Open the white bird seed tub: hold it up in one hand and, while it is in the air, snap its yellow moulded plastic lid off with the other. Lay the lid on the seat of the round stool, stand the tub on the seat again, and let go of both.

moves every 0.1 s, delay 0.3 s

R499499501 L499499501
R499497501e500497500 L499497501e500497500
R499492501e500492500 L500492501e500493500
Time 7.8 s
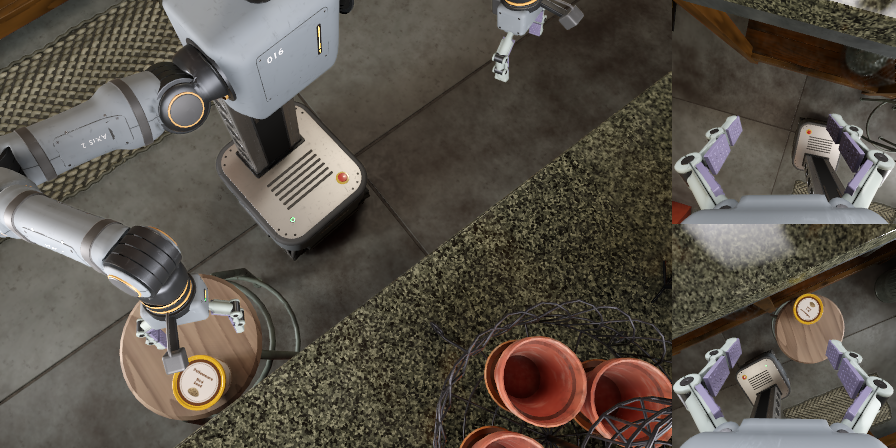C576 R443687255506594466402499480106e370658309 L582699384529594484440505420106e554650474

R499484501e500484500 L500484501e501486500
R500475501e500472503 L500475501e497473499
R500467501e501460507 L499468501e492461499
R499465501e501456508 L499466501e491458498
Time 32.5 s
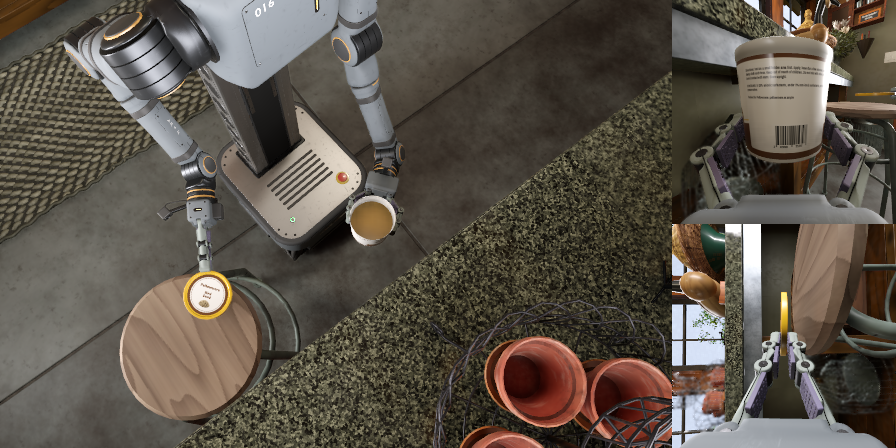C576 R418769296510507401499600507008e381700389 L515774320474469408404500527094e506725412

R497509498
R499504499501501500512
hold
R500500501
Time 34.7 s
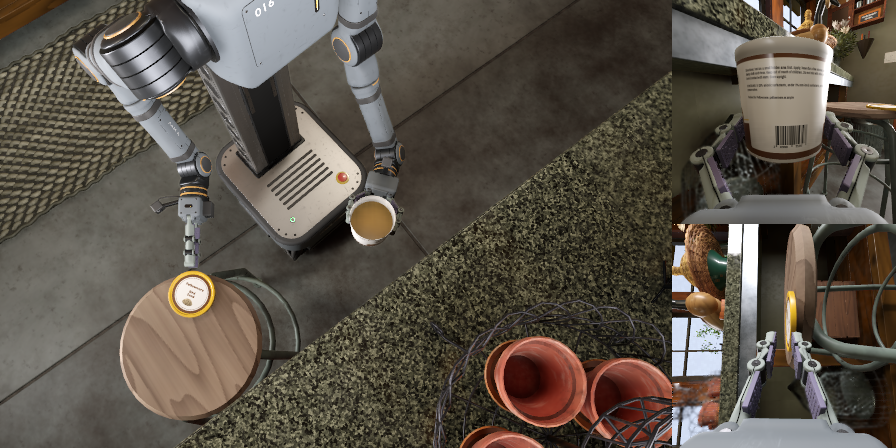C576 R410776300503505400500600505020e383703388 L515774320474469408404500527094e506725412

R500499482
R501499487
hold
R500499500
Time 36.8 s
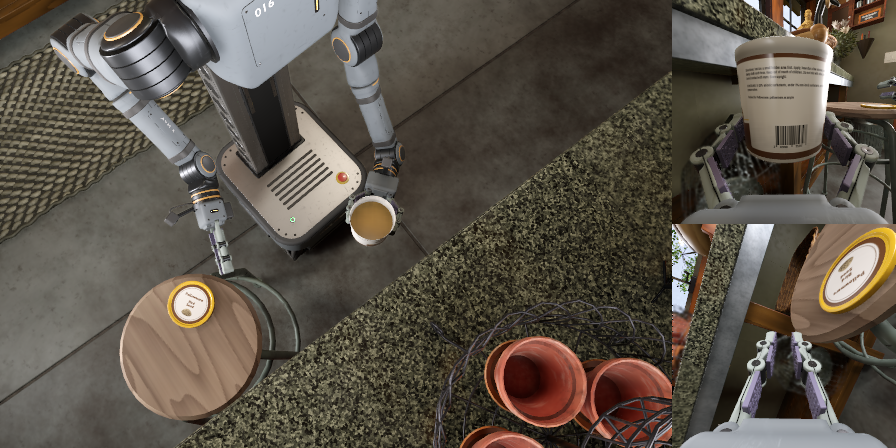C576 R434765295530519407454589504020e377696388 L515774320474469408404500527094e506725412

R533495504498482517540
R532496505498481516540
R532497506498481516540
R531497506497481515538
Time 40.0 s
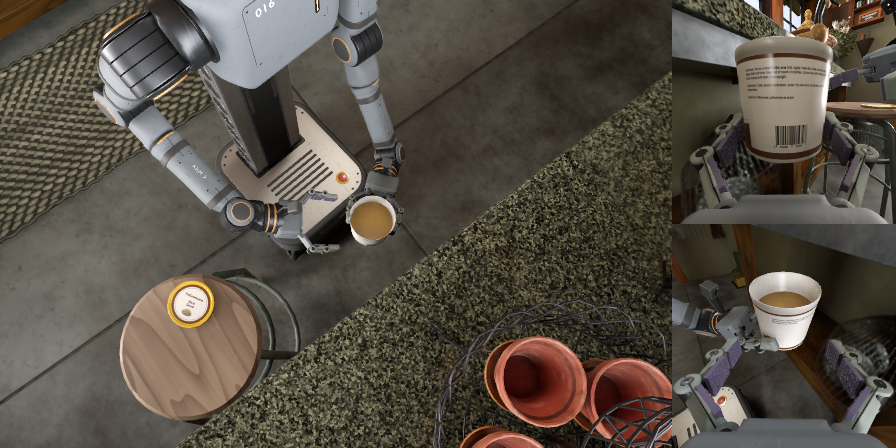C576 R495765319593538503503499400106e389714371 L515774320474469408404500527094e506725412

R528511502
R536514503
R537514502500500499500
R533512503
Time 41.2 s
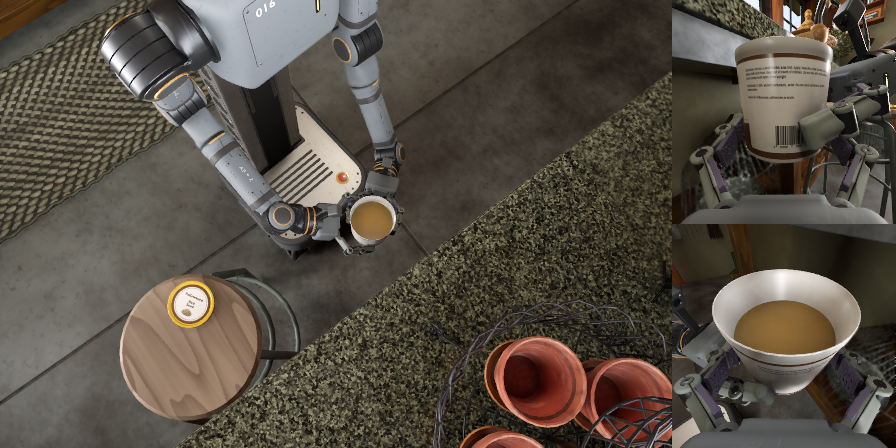C576 R516774320593536503503499400106e413722375 L515774320474469408404500527094e506725412

hold
hold
hold
hold
hold
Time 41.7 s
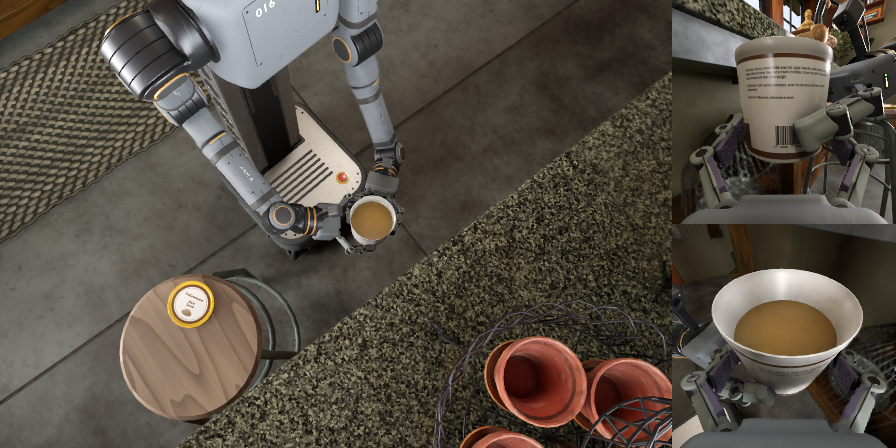C576 R516774320593537503503500400096e414722375 L515774320474469408404500527094e506725412

hold
hold
L499498500499500500511
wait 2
R500499501
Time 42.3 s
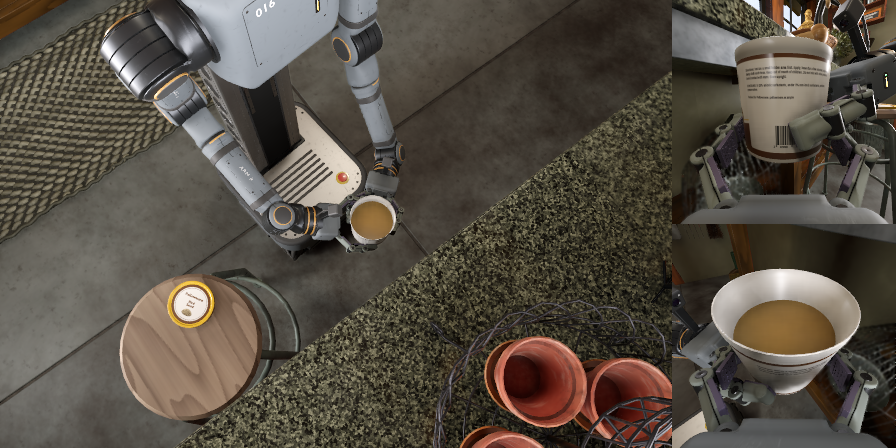C576 R516774320593537503503500400094e413722375 L516774320474469408404500527094e506725412

hold
R500497500
R498496496
R496493488
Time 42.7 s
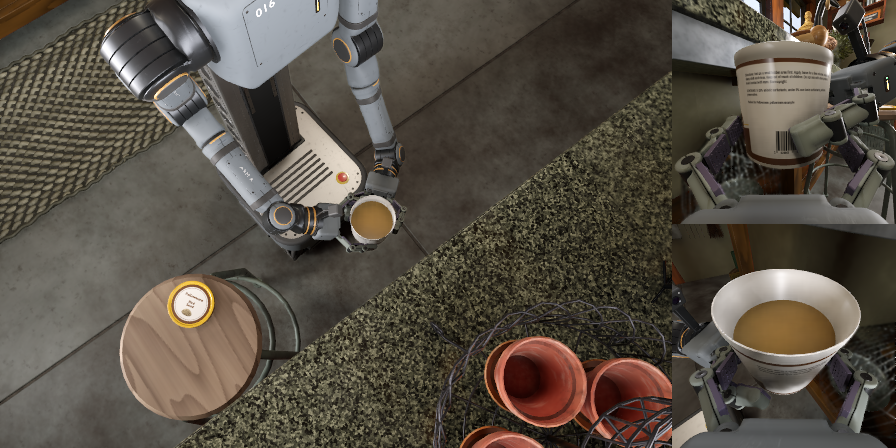C576 R516774320593537503503500400094e414722375 L515774320474468409404500527105e506725412

R492489476500501500500
R489485463
R484485457500504500500
R477485457500508500500
R470488459500514500500
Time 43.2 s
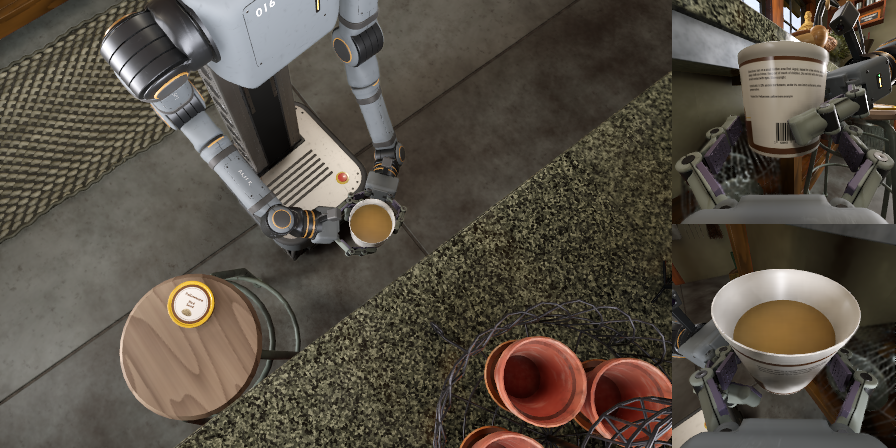C576 R515773317593537503503500400094e412723372 L515774320474469409404500527105e506725412

R461489459499519500500
R456491458499523499500
R452492458499525499500
R451494460499525500500
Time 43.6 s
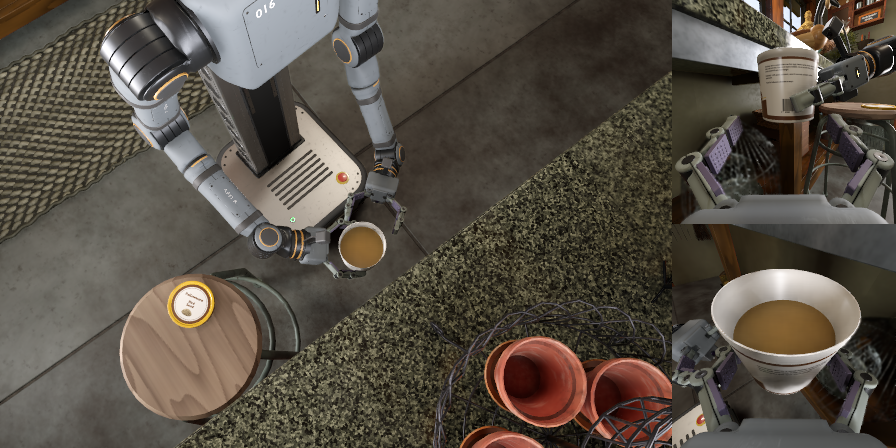C576 R508769302593537496496501400094e403723362 L515774320474469409404500527105e506725412

R450494461500525500500
R449494462499525500500
R449493463499525500500
R448494464499525501500
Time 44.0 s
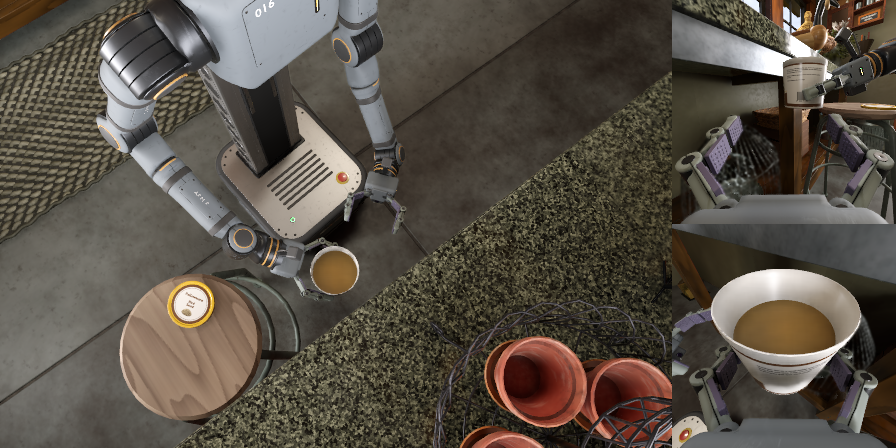C576 R493766288588537471469501405094e389717358 L515774320474469409404500527105e506725412

R449494465499525501500
R448495465499525500500
R448494466499525500500
R447495467499525500500
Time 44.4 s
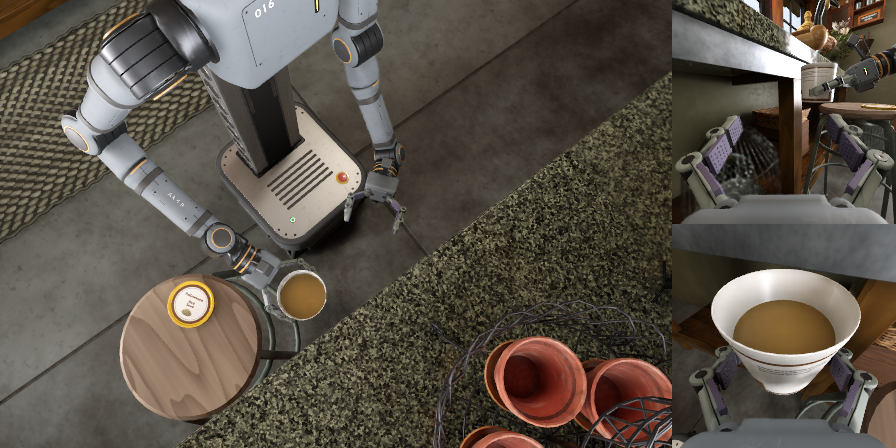C576 R476765274577537448444501417094e377709354 L515774320474469409404500527105e506725412

R447496469499525501500
R446497470499526501500
R446497471499526501500
R446497473499525501500
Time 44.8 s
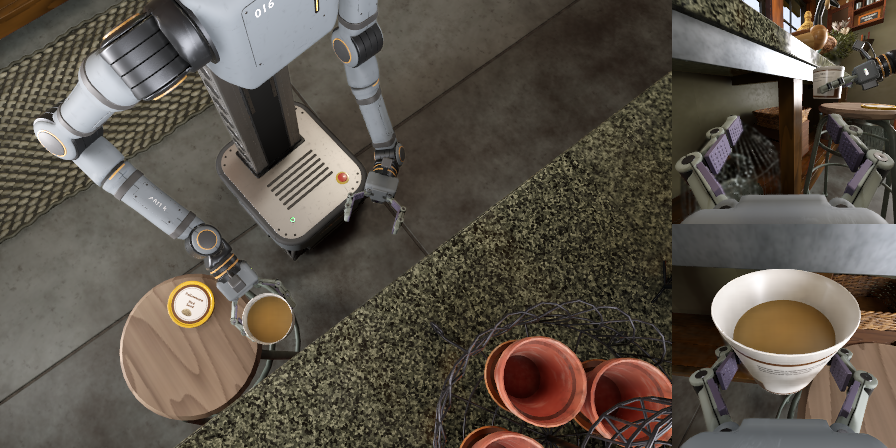C576 R458763262559537428423501437094e370702348 L515774320474469409404500527105e506725412

R448497475500523501500
R456498481500518501500
R468498487500513502500
R481498494499507502500
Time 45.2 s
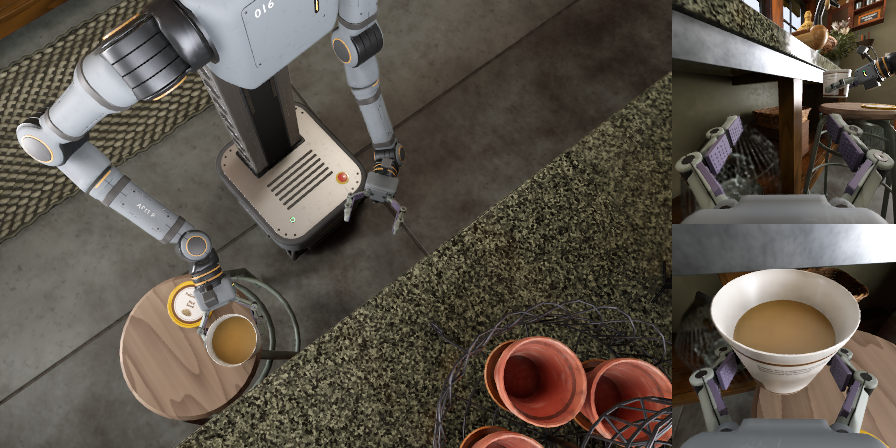C576 R442763253539537416409501459094e367697343 L515774320474469409404500527105e506725412

R491497499499504501500
hold
hold
hold
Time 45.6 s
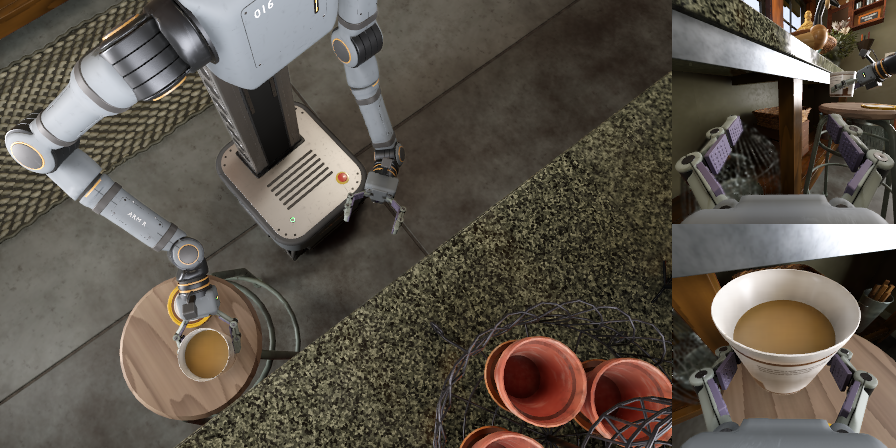C576 R428763246520539410402500478094e366694339 L515774320474469409404500527105e506725412

hold
R500504501
R500512501
R500521501
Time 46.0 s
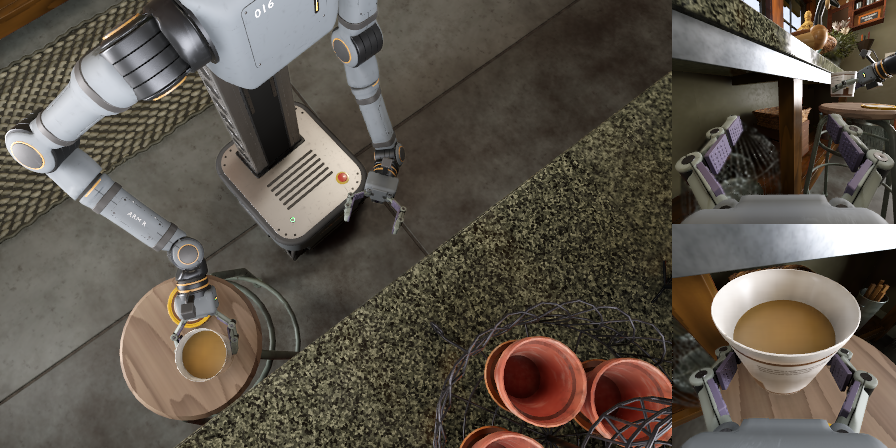C576 R427763246518538409402499480094e366694339 L515774320474469409404500527105e506725412

R501524502
R501520502
R500515502500500501512
R500506502
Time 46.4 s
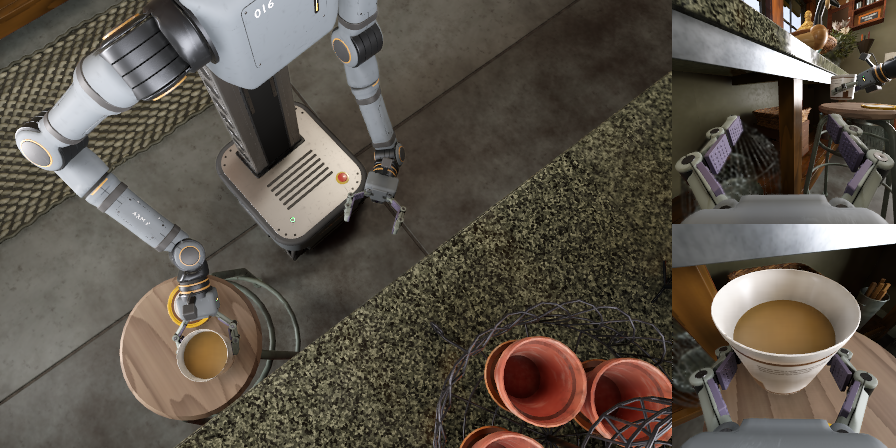C576 R427767245518538409402499480094e368698343 L515774320474469409404500527105e506725412

hold
R499500502501500500500
hold
hold
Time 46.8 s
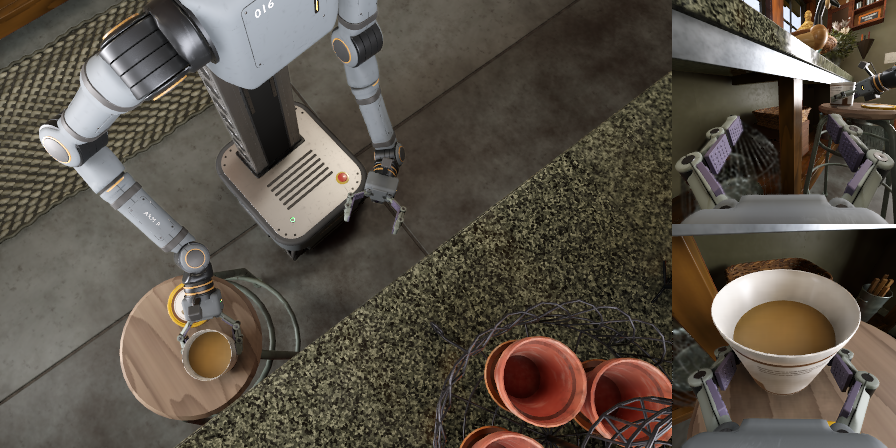C576 R427774245518538409402499480098e373704346 L515774320474469409404500527105e506725412

hold
hold
R499494510
R496490519
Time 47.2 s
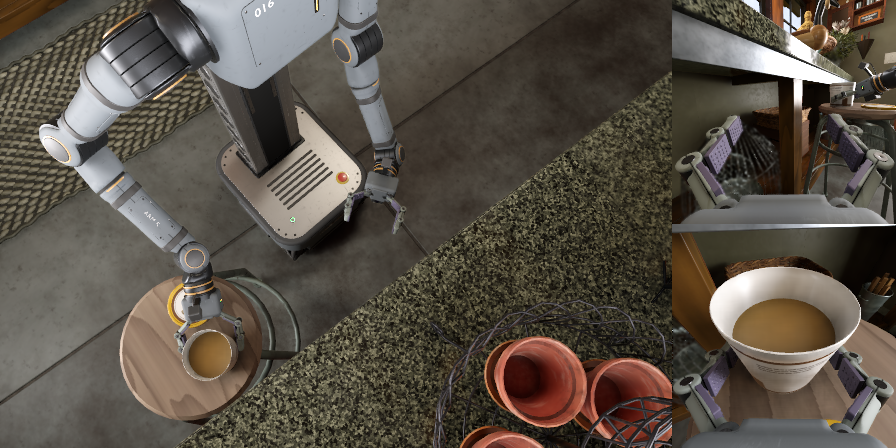C576 R427774246518539410402499480106e373704346 L515774320474469409404500527105e506725412

R493484533499500500500
R491479542
R491470547495500499500
R491462547492500498500
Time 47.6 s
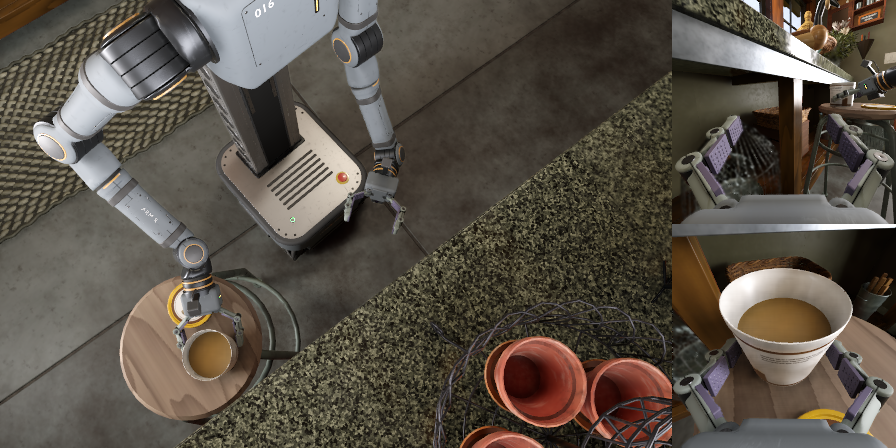C576 R427772249518539410402499480106e371702347 L515774320474469409404500527105e506725412

R491458544489500497500
R492459539488500497500
R495470527491500498500
R498482515494500499500
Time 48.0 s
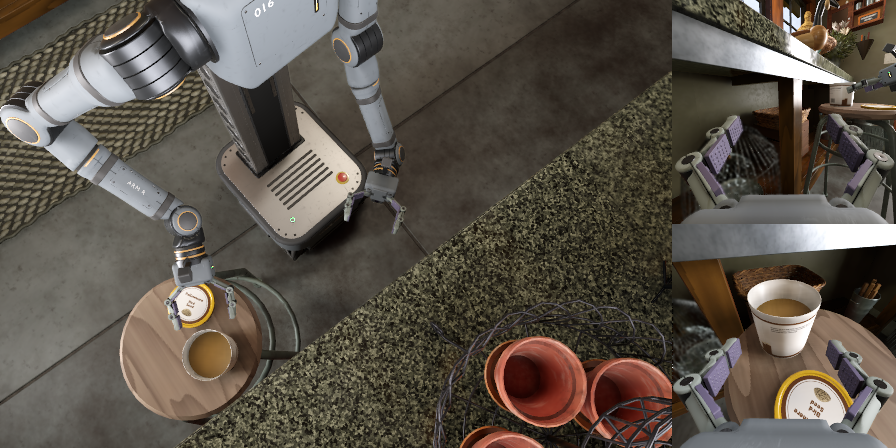C576 R423762265518534408402499480106e363692351 L515774320474469409404500527105e507725412

hold
hold
hold
hold
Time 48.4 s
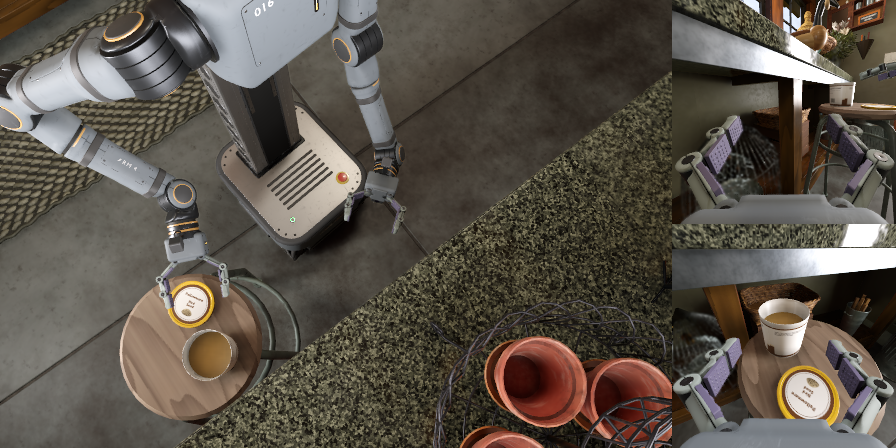C576 R422753273519525405402499480106e358684354 L515774320474469409404500527105e507725412

hold
hold
hold
hold
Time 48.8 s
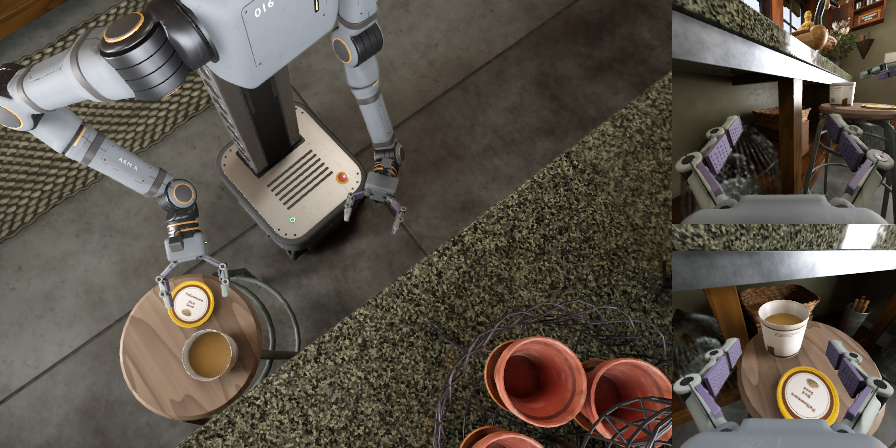C576 R422753273519524405402499480106e358684355 L515774320474469409404500527105e506725412

hold
hold
hold
hold
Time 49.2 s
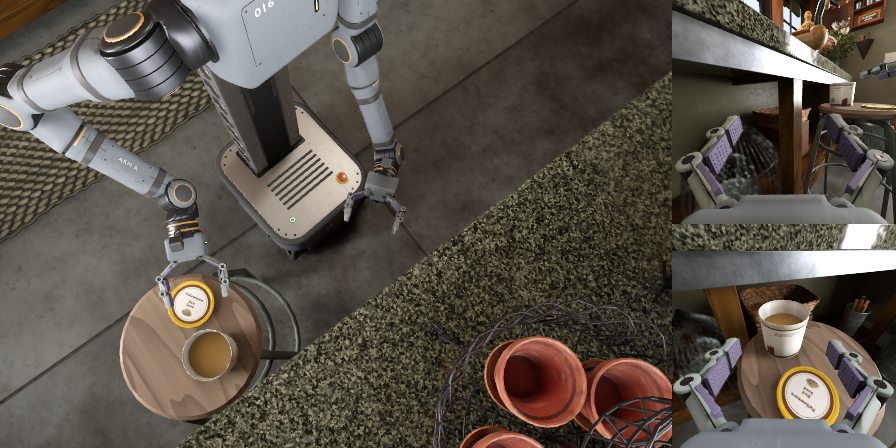C576 R422753273519524405402499480106e358684355 L515774320474469409404500527105e506725412

done
